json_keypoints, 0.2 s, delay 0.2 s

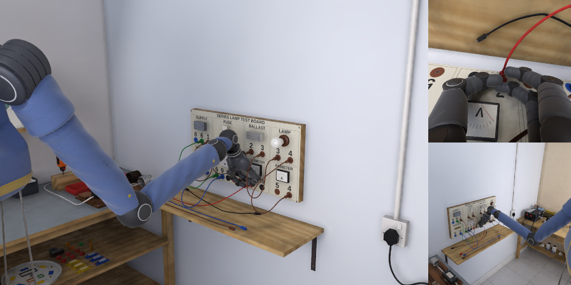R 950 -617 941, 46 -22 -86, 37 93 -4, 0, tips 0 -6 156, 15 18 163, -15 0 157. Base. Camera -831 -1059 1577, 92 31 -24, 32 -95 -1
{"arm": {"points": [895.2, -590.7, 1044.7, 946.2, -625.8, 941.4, 953.5, -607.3, 940.6], "thumb": [0.0, -6.4, 156.5], "index": [15.2, 17.6, 163.4], "middle": [-15.2, 0.2, 156.8]}, "base": [0.0, 0.0, 0.000]}

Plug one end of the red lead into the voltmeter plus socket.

{"arm": {"points": [892.5, -589.3, 1046.8, 940.8, -632.8, 944.3, 954.4, -599.3, 942.9], "thumb": [0.0, -21.9, 158.7], "index": [15.2, 20.1, 160.4], "middle": [-15.2, 20.2, 159.8]}, "base": [0.6, -0.3, 0.001]}
